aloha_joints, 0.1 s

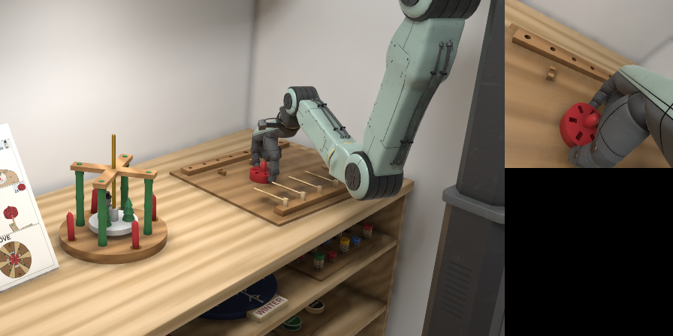R joints 21 11 96 2 -69 -3, 627 -179 31, 1 0 -100, 95 -31 1, 45, tips 19 12 148, 20 99 150, 8 53 89, -13 49 79. Torso joints 718. Base. Camera -594 1101 726, 66 -66 -36, -69 -72 7
[0.358, 0.188, 1.667, 0.027, -1.202, -0.044, 0.39, 0.019, 0.012, 0.148, 0.020, 0.099, 0.150, 0.008, 0.053, 0.089, -0.013, 0.049, 0.079, 0.718, 0.000, 0.000, 0.000]

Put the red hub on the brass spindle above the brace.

[0.358, 0.187, 1.667, 0.027, -1.201, -0.044, 0.24, 0.020, 0.032, 0.147, 0.022, 0.080, 0.148, 0.008, 0.052, 0.086, -0.013, 0.049, 0.075, 0.718, 0.000, 0.000, 0.000]
